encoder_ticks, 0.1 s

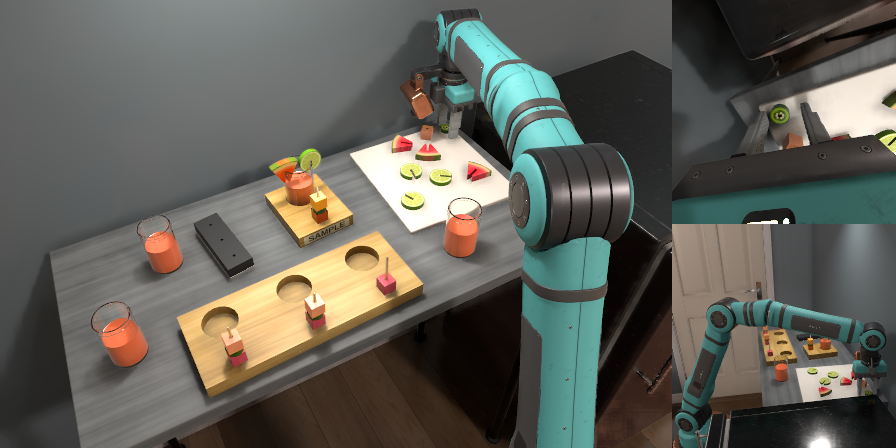R joints 13 21 79 0 80 -105, 844 -181 904, 0 0 -100, -100 -3 0, 46. Base. Camera -83 330 1625, 69 -18 -70, -29 -96 -5
2196,2282,2948,2048,2959,859,46,0,0,2048

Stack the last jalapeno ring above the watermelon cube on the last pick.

2195,2281,2950,2046,2955,860,23,0,0,2048
